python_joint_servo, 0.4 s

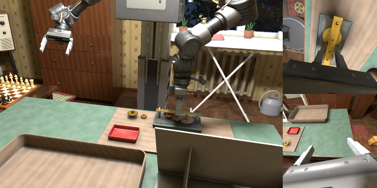R joints -7 53 2 138 -51 -45 -103, 457 -345 257, 78 19 -60, 33 -94 13, 110. L joints 78 34 -114 92 -59 -11 66, 492 277 81, 0 0 -100, 99 15 0, 34. Torso joints 855. Base. Camera 1345 394 539, -86 -29 -42, -33 94 3
right.servo_j([-0.118, 0.930, 0.042, 2.402, -0.896, -0.784, -1.797])
right.gripper.move(0.110)
left.servo_j([1.369, 0.596, -1.996, 1.613, -1.038, -0.185, 1.149])
left.gripper.move(0.034)
torso.move(0.855)
base.move(0.000, 0.000, 0.000)

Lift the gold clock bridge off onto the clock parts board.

left.servo_j([1.368, 0.596, -1.996, 1.610, -1.037, -0.185, 1.147])
left.gripper.move(0.014)
